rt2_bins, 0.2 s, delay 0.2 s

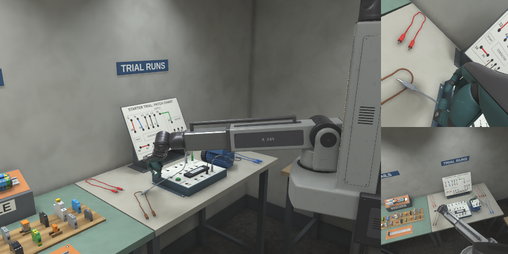R 742 91 80, -9 -12 -99, 86 -51 -1, 1, tips 18 34 104, 19 62 104, 6 37 87, -9 32 78, -18 32 70. Base. Camera 34 1213 667, 41 -88 -26, -91 -42 -1

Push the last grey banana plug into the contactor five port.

0 128 130 123 128 128 128 252 128 128 128 128 128 128 128 128 128 128 128 128 128 128 128 128 128 128
